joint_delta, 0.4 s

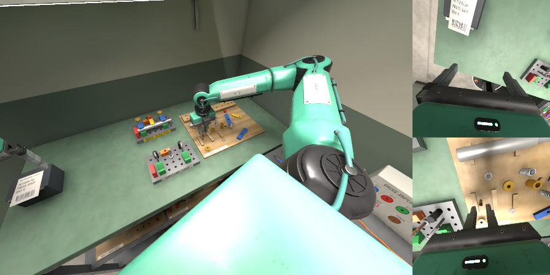R joints 100 66 -113 116 -93 76 -120, 501 -352 935, 0 0 -100, -20 -98 0, 22. L joints 98 48 -87 105 -82 98 -123, 566 238 1093, 0 0 -100, 0 -100 0, 110. Torso joints 651. Base. Head -40 48. Camera 115 -51 1439, 51 -43 -75, -64 -77 0

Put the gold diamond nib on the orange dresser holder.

R499498501501500500503500 B500500500
